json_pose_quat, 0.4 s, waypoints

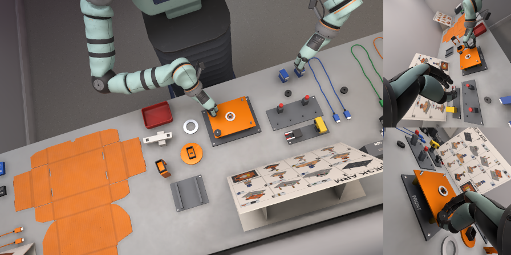R 398 -18 64, -1 1 -100, 90 43 0, 15, tips 7 24 104, 18 53 105, 4 51 104. L 421 294 246, 1 0 -100, -55 84 -1, 17, tips 12 -25 104, 20 -54 106, 5 -54 106. Base. Camera 854 -46 1124, -36 -5 -93, 26 95 -15
{"right": {"position": [0.398, -0.018, 0.064], "rotation": [0.004, -0.534, -0.845, -0.001], "gripper": 0.015, "thumb": [0.007, 0.024, 0.104], "index": [0.018, 0.053, 0.105], "middle": [0.004, 0.051, 0.104]}, "left": {"position": [0.421, 0.294, 0.246], "rotation": [0.004, -0.287, 0.958, -0.002], "gripper": 0.017, "thumb": [0.012, -0.025, 0.104], "index": [0.020, -0.054, 0.106], "middle": [0.005, -0.054, 0.106]}, "base": [0.000, 0.000, 0.000]}

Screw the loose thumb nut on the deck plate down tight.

{"right": {"position": [0.399, -0.017, 0.065], "rotation": [0.002, -0.698, -0.716, 0.000], "gripper": 0.000, "thumb": [0.020, 0.050, 0.093], "index": [0.017, 0.038, 0.099], "middle": [0.004, 0.045, 0.102]}, "left": {"thumb": [0.011, -0.024, 0.104]}}
